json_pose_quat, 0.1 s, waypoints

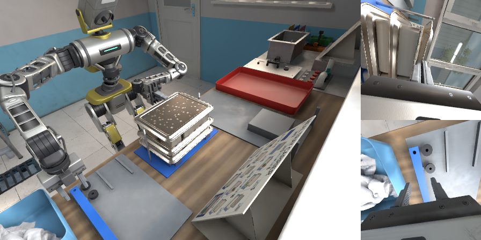R 534 -455 905, 0 0 -100, -3 100 0, 50. L 438 41 974, 100 3 -2, 2 0 100, 4. Base. Camera 1058 -453 1448, -58 54 -61, 72 69 -7
{"right": {"position": [0.534, -0.455, 0.905], "rotation": [0.002, 0.013, -1.000, -0.002], "gripper": 0.050}, "left": {"position": [0.438, 0.041, 0.974], "rotation": [0.490, 0.497, 0.511, 0.501], "gripper": 0.004}, "base": [0.000, 0.000, 0.000]}

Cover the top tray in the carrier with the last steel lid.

{"right": {"position": [0.533, -0.454, 0.906]}, "left": {"rotation": [0.493, 0.495, 0.512, 0.500], "gripper": 0.000}}
